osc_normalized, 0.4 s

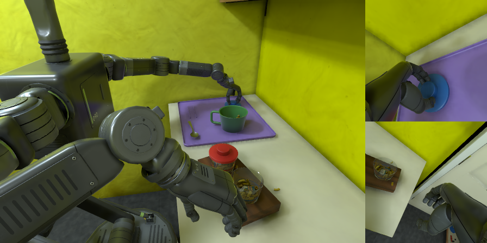R 393 -350 208, -1 0 -100, 100 0 -1, 40, tips 15 19 124, 21 75 125, 5 74 125, -12 74 122, -27 77 109. L 638 495 32, -1 0 -100, -92 -40 0, 36, tips 15 -20 124, 24 -71 125, 6 -72 125, -10 -41 58, -21 -40 53. Base. Camera 364 -582 541, -3 87 -50, 100 -1 -8

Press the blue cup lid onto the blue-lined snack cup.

[0.002, 0.001, 0.000, 0.000, 0.000, 0.000, 0.16, 0.000, 0.000, 0.000, 0.000, 0.000, 0.000, 0.000, 0.000, 0.000, 0.000, 0.000, 0.000, 0.000, 0.000, 0.000, -0.028, -0.151, 0.358, 0.000, 0.001, -0.069, 0.56, 0.006, -0.008, -0.003, 0.000, 0.000, 0.000, 0.000, 0.000, 0.000, 0.000, 0.000, 0.000, 0.000, 0.000, 0.000, 0.000, 0.000, 0.000]
